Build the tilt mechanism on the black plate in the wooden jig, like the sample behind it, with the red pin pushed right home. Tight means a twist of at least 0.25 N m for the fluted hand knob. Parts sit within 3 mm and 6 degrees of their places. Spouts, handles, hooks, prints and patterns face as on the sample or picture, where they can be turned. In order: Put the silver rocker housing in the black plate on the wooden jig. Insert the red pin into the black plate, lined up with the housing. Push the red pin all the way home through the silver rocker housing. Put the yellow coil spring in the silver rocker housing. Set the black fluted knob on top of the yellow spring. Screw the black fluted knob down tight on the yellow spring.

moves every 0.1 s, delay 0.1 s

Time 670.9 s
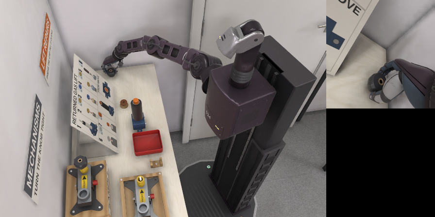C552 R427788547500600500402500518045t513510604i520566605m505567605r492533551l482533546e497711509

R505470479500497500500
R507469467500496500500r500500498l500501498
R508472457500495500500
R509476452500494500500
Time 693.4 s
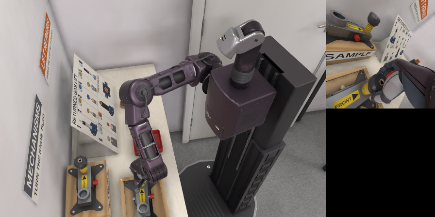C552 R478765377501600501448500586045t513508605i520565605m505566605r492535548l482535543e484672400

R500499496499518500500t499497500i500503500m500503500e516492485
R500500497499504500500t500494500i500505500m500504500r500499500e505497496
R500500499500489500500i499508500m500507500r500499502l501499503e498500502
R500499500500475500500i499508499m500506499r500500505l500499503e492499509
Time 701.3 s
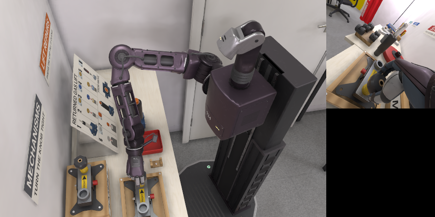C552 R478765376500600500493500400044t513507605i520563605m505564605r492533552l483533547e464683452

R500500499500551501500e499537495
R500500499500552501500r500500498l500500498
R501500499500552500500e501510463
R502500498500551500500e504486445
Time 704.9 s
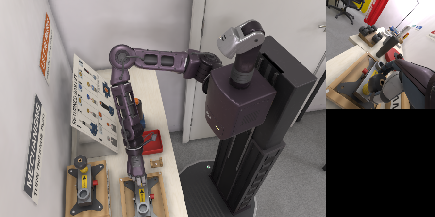C552 R479765377499600499521500402051t515505605i520569606m505567606r492534556l482533550e466671442

Ri500496500
Ri500495500
Ri500495500
Rt500509500i500496499m500495499r500500499
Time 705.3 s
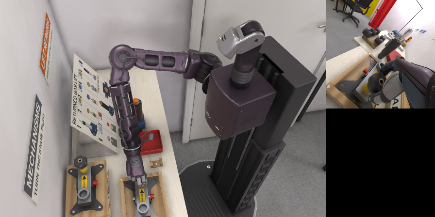C552 R478765377499600499521500402049t513505604i520566606m505567606r492534556l482533550e466671442

Rt500521498i499491498m500490497r500500498l500500498
R501500499500508500500t502532494i498486497m500486496r500500497l501500498
R502500498500519500500i498485497m500486496
R502500499500533500500t503532493i498485497m499486496r500500498l501501498e492539533
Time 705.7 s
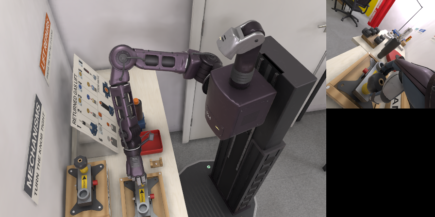C552 R478765377499600500514500401045t512508605i520564605m505565605r492534553l482533548e465675446

R501500499500544500500r500500498l500500498
R500499498500550500500t505532493r500500498l500500498
R500499498500552500500r500500498l500500498e499536493
R501500498500552500500e500524476
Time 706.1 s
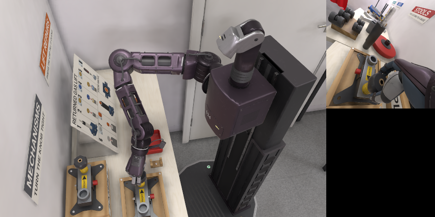C552 R478765377500600501446501416044t512508605i520564605m504564605r492534551l482533545e464692451

R501500498500552500500r500500498l500501498e502503457
R502500497500552500500e506480439
R501500497500552501500
R501499498500552501500t506532493r499501499l500501499e525453426
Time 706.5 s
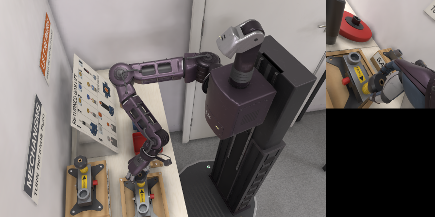C552 R478766377501600501407501464044t510508605i519564605m504565605r492534549l482534544e466687430

R500499498500552501500e528463438
R500499498501552501500e526479453
R500499498501552501500t508531493m501485496r500501499e522490464
R500499498500551500500e518495473
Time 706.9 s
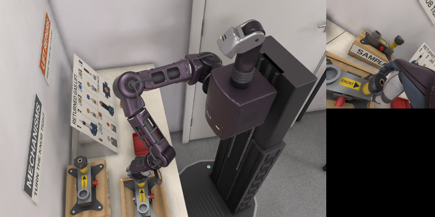C552 R477765377500600501410500544044t510508605i519565605m504565605r491535548l482535543e476676409

R500500498500547500500e515496479
R501500498500543500500t505518498i499491499m500491498e524486473
R500500497500537501500t500502500i500499500m500499500e530481470
R500499496499527501500t499498500i500502500m499502500e525486477
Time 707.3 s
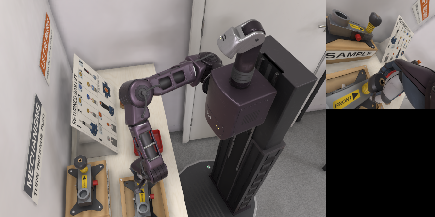C552 R478766378501600501447500584045t511508605i520565606m505566605r492535547l482535543e485672399

R500499497499514500500t499496500i500503500m500503500e511495490
R500500498500499500500t501492500i500507500m500506500r500500501l500500501
R501500499500485500500t502495500i500508500m501506500r500499504l500499503e496500504
R501500500500471500500t502499500i500505500r500499503l501497503e488502512
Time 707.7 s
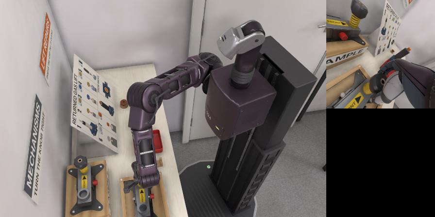C552 R477766377501600501457500590057t510503605i520572606m504572606r492535548l482535543e487670397

R501500500500459500500m501502500r500499505l500499503e480506520
R501500499500452500500t501502500e475510527
R501499499499450500500m500499500r500500504l500500501e471516534
R501499499499449501500r500500502l500500501e477511531
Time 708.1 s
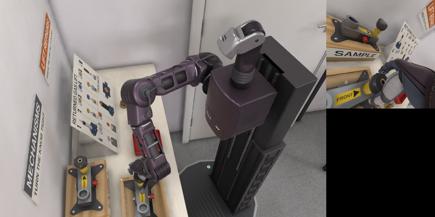C552 R477766376501600501414500551060t512503605i520575606m506576606r492534553l482534547e477674407

R501500498499449501500r500500502l500500501
R502500498500449500500r500500501l500500501e484500531
R502499499500449500500l500500501e479508543
R502500500499449500500l501499502e477515554
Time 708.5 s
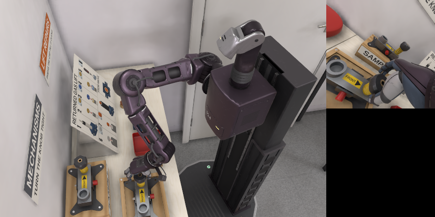C552 R478765376500600502404500472059t512504605i520575606m505575606r492534555l482533548e470675421

R502500500499449500500e480518559
R501500500499449500500e485522562
R501500500500449500500e490520560
R500500501500449500500t501505500i500496500m500495500e496513548
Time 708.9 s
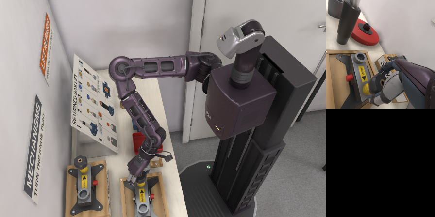C552 R478766376500600501439501421059t512504605i520575606m505575606r492534556l482533550e464683444

R501500500499448500500
R501499499499453499500m500495500
R500499498499461499500t499500500i500496500m500495500
R499498498500473500500t499499500i500496500m500494500
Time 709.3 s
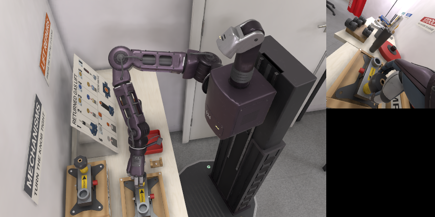C552 R479766377499600500504500400051t514507605i520571606m505569606r492534556l482533550e465675445

R498499499500487500500i500496500m500494500
Ri500495500m500494500
Ri500495500m500500499
Ri500495500
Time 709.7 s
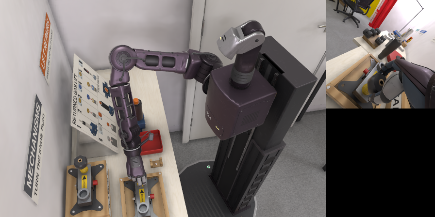C552 R478765377500600499522500402048t513505605i520566606m505566606r492534556l482533550e466671441

Rt500510500i500496499m500493498r500500499
Rt501522498i499491498m500487497r500500497l500500498
R501500500500501500500t502532494i498485497m499482495
R501500499500511500500l501500498
R501500499500523500500t502531493i498485497m499482495r500500498l501501498
